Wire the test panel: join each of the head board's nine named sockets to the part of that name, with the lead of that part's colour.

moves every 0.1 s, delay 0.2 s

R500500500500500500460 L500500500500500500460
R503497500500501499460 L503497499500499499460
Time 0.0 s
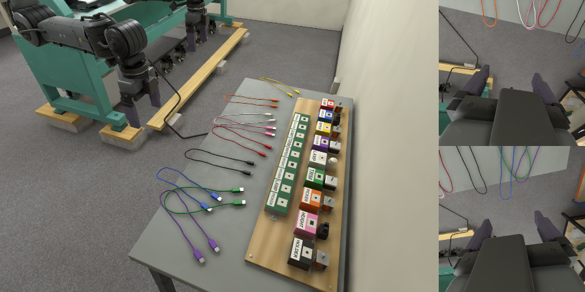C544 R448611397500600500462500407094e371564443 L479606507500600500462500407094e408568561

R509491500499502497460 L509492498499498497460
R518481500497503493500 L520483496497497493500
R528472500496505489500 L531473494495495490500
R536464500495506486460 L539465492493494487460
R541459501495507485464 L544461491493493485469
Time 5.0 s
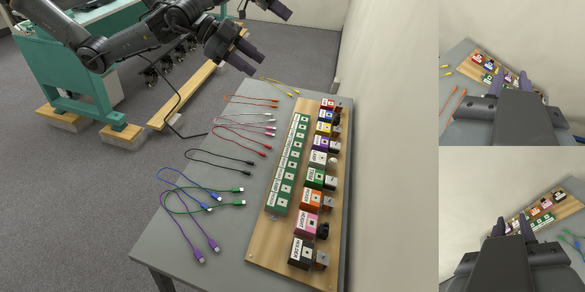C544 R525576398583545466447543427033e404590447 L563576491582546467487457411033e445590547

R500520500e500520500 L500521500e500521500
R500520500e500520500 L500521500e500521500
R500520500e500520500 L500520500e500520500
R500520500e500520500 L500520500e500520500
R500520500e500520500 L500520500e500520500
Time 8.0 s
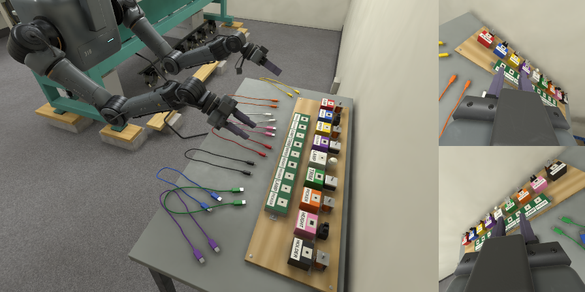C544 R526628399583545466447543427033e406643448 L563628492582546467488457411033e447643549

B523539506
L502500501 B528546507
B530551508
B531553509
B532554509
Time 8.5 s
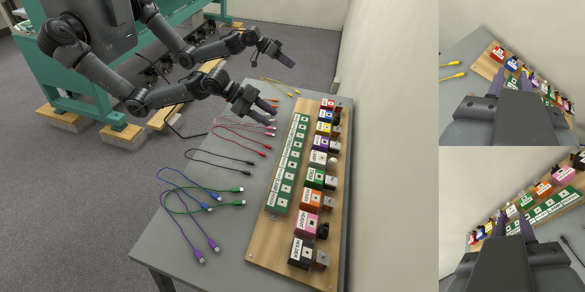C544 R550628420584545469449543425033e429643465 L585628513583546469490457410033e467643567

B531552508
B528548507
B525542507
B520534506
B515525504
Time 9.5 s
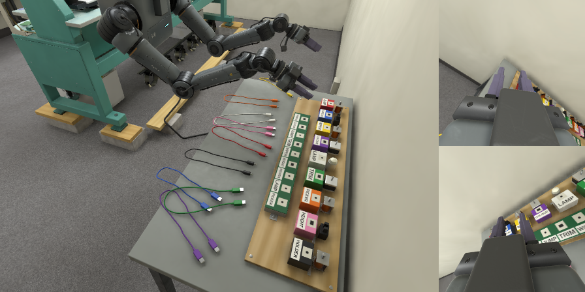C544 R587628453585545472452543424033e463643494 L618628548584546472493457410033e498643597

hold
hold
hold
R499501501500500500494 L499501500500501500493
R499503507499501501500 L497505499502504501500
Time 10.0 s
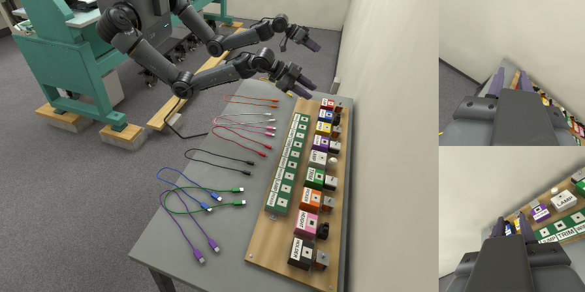C544 R586628453585545472452543424033e463643494 L618628548585546472493457410033e498643596

R497507515498503503500 L494512498505509501500
R494513528497505506500 L490523496510517502500
R492518541496507508500 L485532496514525502500
R490522550495509509500 L481539495516531502500
R489525554495510511500 L478542494518534501500
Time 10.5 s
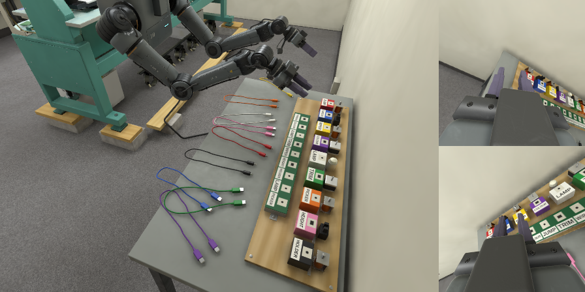C544 R584633465579550464443535426027e462644492 L613637546574553459471470409033e495646595

R489526554496510512500 L478541494518535499500
R489525555497509512500 L481540495516534498500
R488525557498509512500e524470527 L486535493513529499500
R488524558499509511500e522469528 L492528492510521499500
R488523555499509511500e516473530 L498518490505512499500
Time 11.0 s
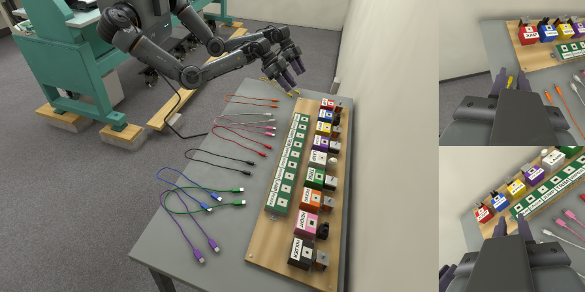C544 R577648496559561447426516435027e472632499 L603660543543568441421496438026e499641595

R488524551500508511500e509481533 L502511491502505500500
R491522541501506510500e503489532 L502506494
R496520528501505507500e500494526
R501515513501503504500e499497515
R503510501
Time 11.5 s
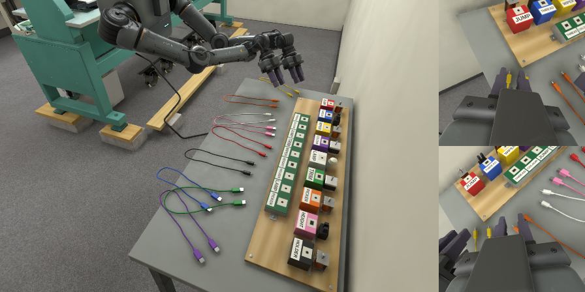C544 R572660521539569440415501447027e476623516 L603666540537571440415500448026e502639596

R503505497
R502502498
R501501500e500501496 L500500500
hold
hold
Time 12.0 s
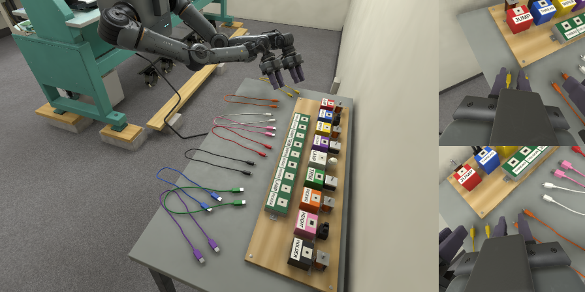C544 R573663521537571440415500447027e476623517 L603665539537571440415500447026e502638596

hold
L500506500
L500513500500499500500
R500500500500500501500 L500521501
L501526501500498500500
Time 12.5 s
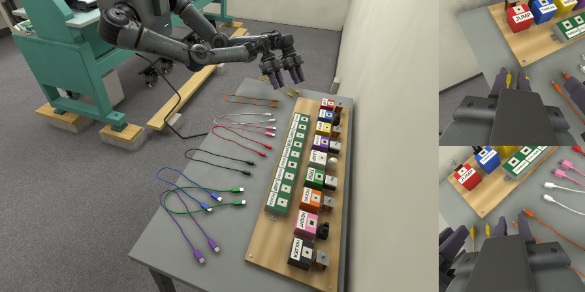C544 R573663521538571440415500447027e476623516 L603668539537571440415500447026e501639597

R500500500 L501524501
L500518500
L500513500
L500508500500500500474
hold
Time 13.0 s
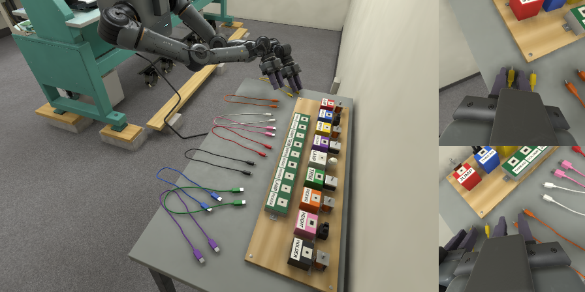C544 R573663521537571440415500447027e476623517 L603679539538571441416500446026e500641599

hold
hold
hold
hold
hold
L499502499500500500500
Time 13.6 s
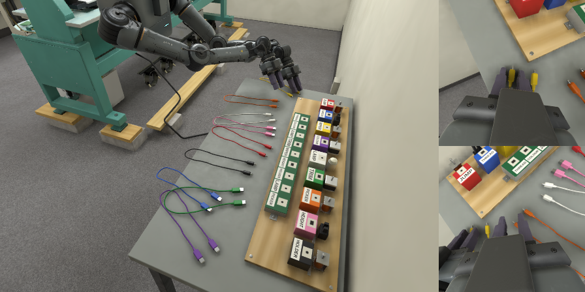C544 R573663521537571440415500447027e476623517 L603680540538571441416500446014e500642599

R499499499 L499501499
R498497493499498499500e500507482 L499498499
R496493485498495498500e499512464 L499494501
R491488472497491498500e495514446 L502489507
R488482463496488497500 L507486516
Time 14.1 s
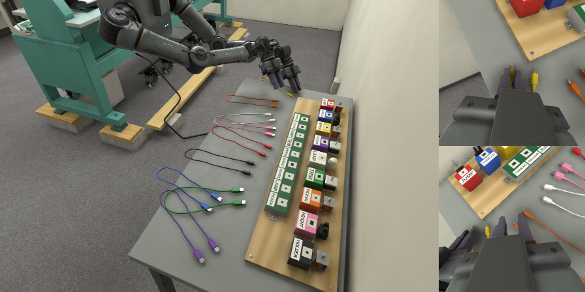C544 R573661518540569440417500444027e476626509 L603679540538571441416500446012e500642599

R486480456495485496500 L511488528
R485477452494483495500 L514492538
R484476450495483495500 L515495542
R484476451495483494500 L514497540
R485478456496484494500 L510497528
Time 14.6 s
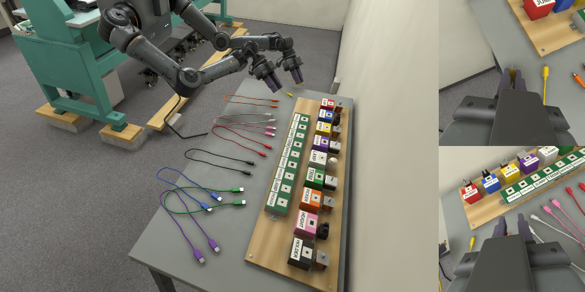C544 R565649493562560450437500423027e464633471 L609674556538571441416500446012e505638606

R486479459496485494500 L506499517
R488479460496487494500e450541503 L503499509
R488480461497488494500e455538515
R489484467498489495500e466532526
R492490476498492496500
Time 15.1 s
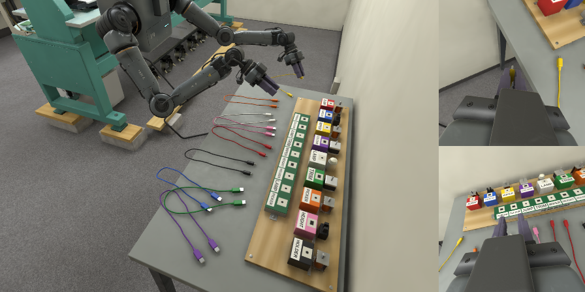C544 R557637471580549466461500408027e438653467 L612673566538571441416500446012e508635611

R496495486499495497500
R499498495
hold
R500500499
hold
